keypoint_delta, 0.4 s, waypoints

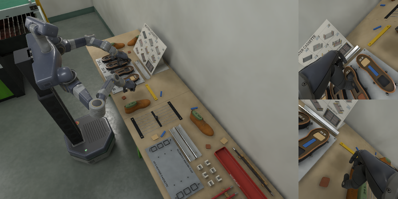R -182 1182 1011, -1 100 0, 89 1 47, 24, tips 16 20 107, 16 74 108, 6 43 74, -10 40 66, -21 39 59. L -237 1117 1243, 0 100 0, -96 0 -27, 26, tips 16 -18 107, 16 -76 107, 6 -43 74, -10 -40 66, -22 -39 59. Base. Camera 2129, -2 79 61, 100 2 0

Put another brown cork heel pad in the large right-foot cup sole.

R560499399495500497503500501t500500500i500500500m500500500r500500500l500500500 L498550404505500521498500477t500500500i500500500m500500500r500500500l500500499 B500500500
